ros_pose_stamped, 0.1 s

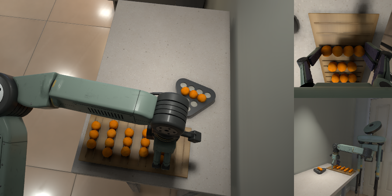R 504 -356 25, 0 0 -100, -98 18 0, 106. Camera 330 -307 713, 43 -1 -90, -3 -100 0
pose: {position: {x: 0.5038, y: -0.3564, z: 0.0253}, orientation: {x: 0.641, y: -0.768, z: -0.002, w: 0.001}}
gripper: {position: 0.1060}

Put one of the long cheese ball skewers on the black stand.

pose: {position: {x: 0.5038, y: -0.3563, z: 0.0233}, orientation: {x: 0.641, y: -0.768, z: -0.001, w: 0.003}}
gripper: {position: 0.1014}
